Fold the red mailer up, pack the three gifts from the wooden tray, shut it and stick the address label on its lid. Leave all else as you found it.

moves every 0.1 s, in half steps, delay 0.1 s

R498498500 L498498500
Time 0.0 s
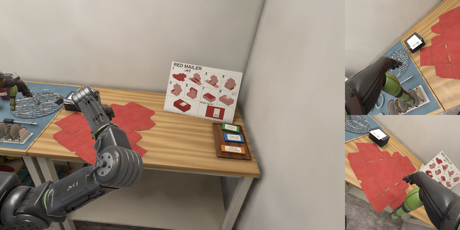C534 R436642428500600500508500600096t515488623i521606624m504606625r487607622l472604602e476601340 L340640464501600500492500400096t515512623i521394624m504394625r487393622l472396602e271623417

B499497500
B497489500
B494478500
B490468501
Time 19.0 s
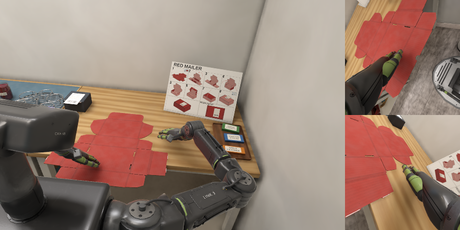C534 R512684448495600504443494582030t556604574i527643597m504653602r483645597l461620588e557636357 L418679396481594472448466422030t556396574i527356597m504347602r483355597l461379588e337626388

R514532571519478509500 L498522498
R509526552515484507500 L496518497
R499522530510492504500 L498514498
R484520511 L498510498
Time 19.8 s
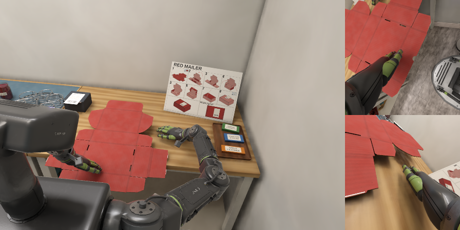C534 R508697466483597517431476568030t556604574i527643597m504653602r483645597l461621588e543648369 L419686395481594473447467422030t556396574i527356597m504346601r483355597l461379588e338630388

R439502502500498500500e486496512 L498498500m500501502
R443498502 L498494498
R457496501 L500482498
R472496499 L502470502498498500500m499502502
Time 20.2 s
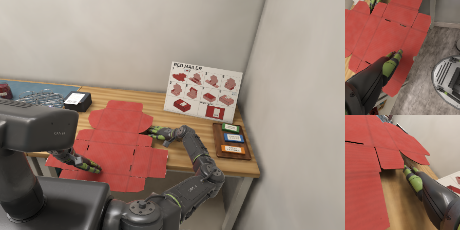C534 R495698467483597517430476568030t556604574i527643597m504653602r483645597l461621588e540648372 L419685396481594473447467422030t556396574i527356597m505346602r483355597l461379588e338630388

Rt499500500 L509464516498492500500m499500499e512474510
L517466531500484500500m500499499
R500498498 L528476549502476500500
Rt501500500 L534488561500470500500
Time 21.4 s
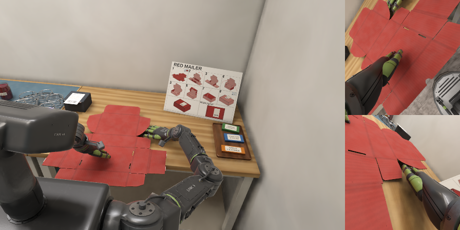C534 R492698467483597516430477568029t556604574i526642599m504653602r483645597l461621588e539648373 L428684410490595471469469410032t556396574i527356597m502343597r483355597l461380589e348629394

Ri501502497l500499500 Lm503504505
Ri501502497 Lm504508510
Ri501502497 Lm504509511r500501501
Rl499504495 L497518493i500501501m505510512
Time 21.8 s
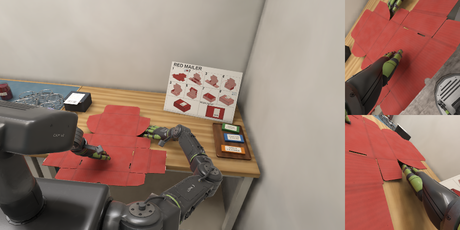C534 R492698467483597516430477568029t556604574i526642598m504653602r483645597l461619590e539648373 L428686410491596474469473409033t556396574i527356596m502341594r483355597l461379588e348630394

Ri502503497 Lm505510512r500501502
Ri502503497 L495518493m505511513
R496496501502496500500i502503497 Lm506512514
R492496501500490500500 Lr499500500
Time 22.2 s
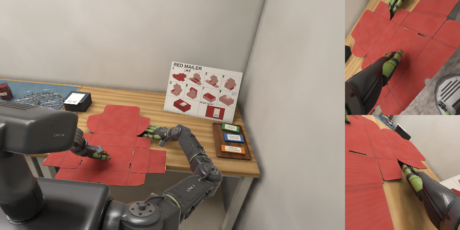C534 R492698467483597516430477568030t556604574i527644597m504653602r483645597l461620588e539648373 L429686410491596475469474409032t556396574i527357597m503342595r483355598l461379588e348630394

R485496504498482500500i501501498 Lm506513515
R479492507498476498500i501500500 Lm506514515
R477482506499472496500i501500499 Lm506514516
R480470501499472496500i502503496 Lm507515517r500500499
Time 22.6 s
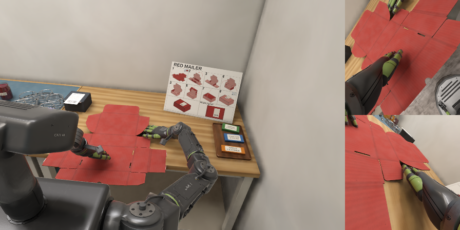C534 R490697468482597513423478560029t556604574i526643597m504653602r483645597l461621588e534648376 L429686410491597475469474409032t556396574i527357597m503342596r482355597l460379588e348630394

R483458491500472498500i502501497 Lm507516517
R485448479500470500500i503503496 Lm507515516r500501500
R483446469500470500500 Lm507516517r500500501
R480448462500470500500i506503496 Lm507517517
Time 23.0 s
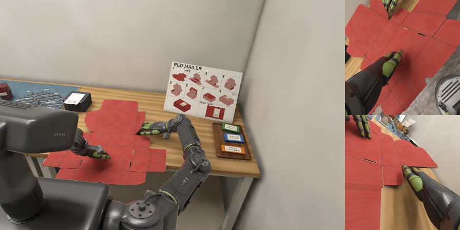C534 R487690466481598509412479544028t556604574i522641599m504653602r483645597l461621588e530644381 L428686411492597476469474408032t556396574i527357597m503343597r482355597l460379588e347630394

R477454454500468500500i506504495e513480496 Lm507518518
R476462447500470498500i507504495e520484491 Lm507519518
R478474441500476498500i508504495e530492481 Lm507519519
R482486438500482500500i508504496e533506475 Lm507520519
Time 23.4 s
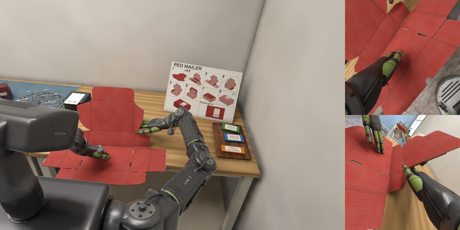C534 R485681458480598505406479526029t556604574i522642598m504653602r483645597l461621588e534640379 L429686411492597476470474408031t556396574i527357597m503344598r482355598l460379588e347630394

R491494448500488500500i509503497e531506475 Lm507520519
R494498462i507502497 Lm507522520
R497500479t499501500i506501498
Ri504500499 Lm507523521
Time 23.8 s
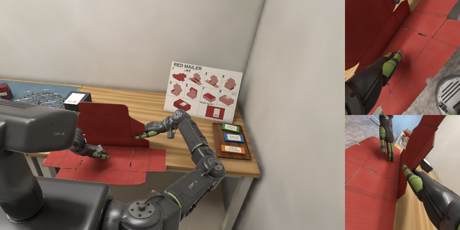C534 R482679447479598504404479518031t556604574i529646594m504653602r483645597l461621588e541641374 L428686411492597476470475408031t556396574i527357597m504344598r482355598l460379588e347630393

R498498498i503501498 Ll500501500
Lm506524521
Rt499500500i502499501l500499500
Ri502498503 Lm506524521l499496495
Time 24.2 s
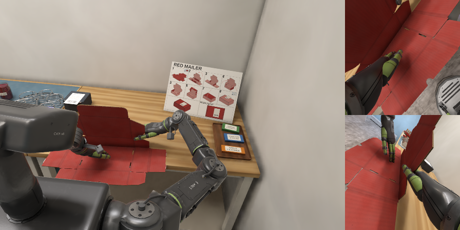C534 R482679446479598503404479518031t556604574i529646593m504653602r483645597l461621588e541641373 L428685411492597476470475408031t556396574i527357597m505345600r482355598l461381590e347630393

R500498500i501498503 Lm506525521
R502498511i501498503l499504495
R510498522t499501500i501499502 Lm506525522
R530496527501500496500t500500501i500498502 Lm506526522
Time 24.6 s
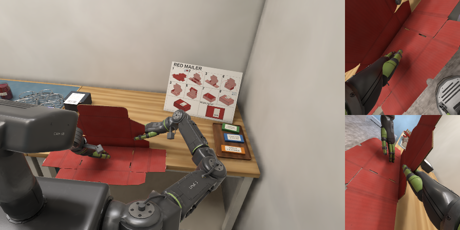C534 R483679447479598503404479518030t555604574i529645594m504653602r483645597l461619590e541641374 L428685411492597476470475408030t556396574i527357597m505345600r482355598l460380589e347630393

R550492527501502496500
R570488518501504494500t501500500i500498502
R584488504499504492500t502500500 Lm506526522
R591482491498504489500i500499501 Lm506527522
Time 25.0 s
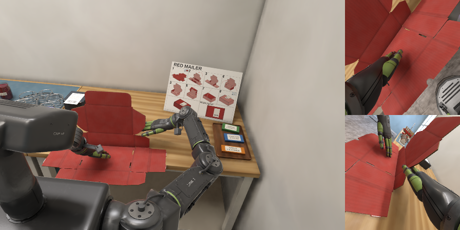C534 R493678453482598504404482520029t556604575i528643597m504653602r483645597l461620588e539639376 L428685411492597476470475408030t556396574i527357597m505346601r482355598l460379588e347630393

R589476481496506487500i499500500
R570476467497506483500t501500500e542472469
R548476453497504481500t498501500
R519480436495502481500t499500500
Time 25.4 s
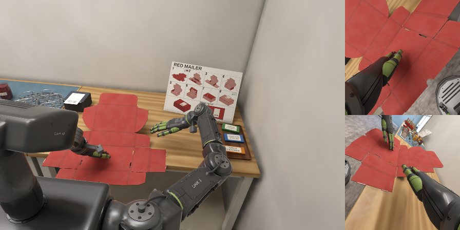C534 R511674449492600502403491524030t557603574i527643597m504653602r483645597l461621588e545634372 L429685411492597477470475408030t556396574i527357597m505346601r482355598l460379588e347630393

R496486426493500483500t499500500 Lm505527521
R488490439494500485500t501500500
R489492460497500491500t499500500
R493494481499500496500t499501500
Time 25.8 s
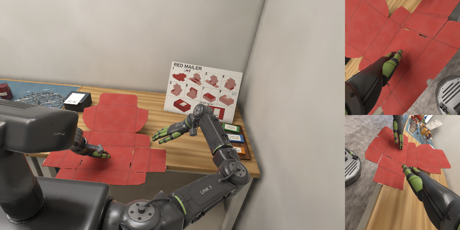C534 R514671435505600499403505525030t556603574i527643597m504653602r483645597l461621588e555631362 L429685411492597477470475408030t556396574i527357597m504346602r482355598l460379588e347630394

R497498493
Lm505527521
hold
hold
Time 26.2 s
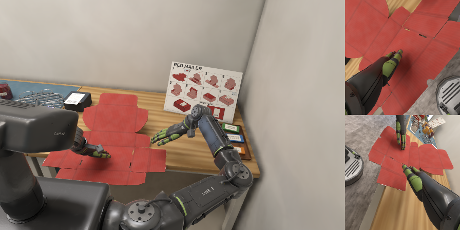C534 R513670433507600499403507525029t556604574i527643597m504653602r483645597l460621588e556631360 L429685411492597477470475408030t556396574i527357597m504347602r482355598l460379588e347630394

hold
hold
R496498499
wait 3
R483498495499498496500
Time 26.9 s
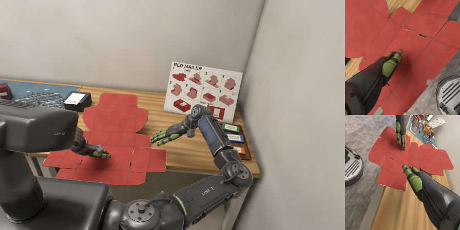C534 R513670433507600498403507525029t556604574i527643597m504653602r483645597l460621588e556631360 L429685411492597477470475408030t556396574i527357597m504347602r482355598l460379588e347630394

R461498491497496491500 Ll500501500
R435500487496494487500
R414504481495492481500e474488536
R402506481495492479500 Lm506527521l499496495
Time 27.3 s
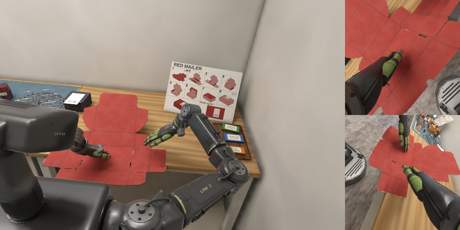C534 R503671431515599497404515522029t555604574i527643597m504653602r483645597l460621588e554631363 L429685411492597477470475408030t556396574i527357597m504347602r482355598l461382591e347630394

R401508485495494479500
R408516490495496481500
R418524494496498485500
R440532496497498491500 Lm506526521
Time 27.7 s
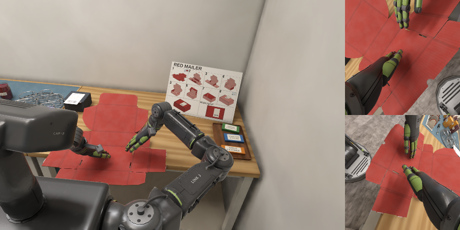C534 R484674428530595494406531517029t555604574i527643597m504653602r483645597l460621588e544629374 L428685411492597477469475408030t556396574i527357597m505347602r482355598l460380588e347630394

R466538498499498496500
R488538498500500498500
R500536498
R507534497e505510495 L497520483485500504500
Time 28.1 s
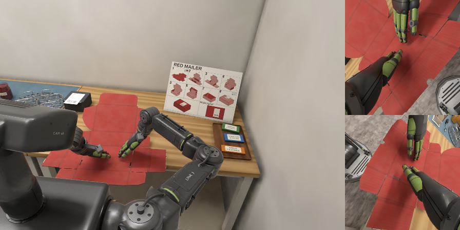C534 R477682428534594494408534516029t555604574i527643597m504653602r483645597l460621588e538632378 L428685411492597477469475408030t556396574i527357597m505346601r482355598l460379588e347630394

R509532497 L499516484491498503500m505527522
R509530495 L498506486500496500500
R505528497 L498494489507496497500
R501524496m498494507 L495480493505498497500m501520513
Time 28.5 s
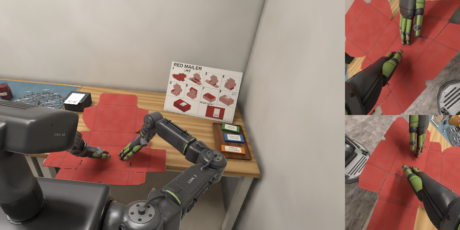C534 R479686428529595496406530517032t555604574i527643597m506658595r483645597l460621588e540634376 L429684411495598483472482406024t556396574i527357597m509359614r482355598l460379588e347630393

Rm497493509 L491468492502502498500m501511507e490474498
Ri499500500m497492510r500499502 L484466487500510498500m498494496e481476491
Rm497492511 L475472478500522498500m496482487e463484479
Rm497491512r500499501 L468482472503530496500m495479484l500498497
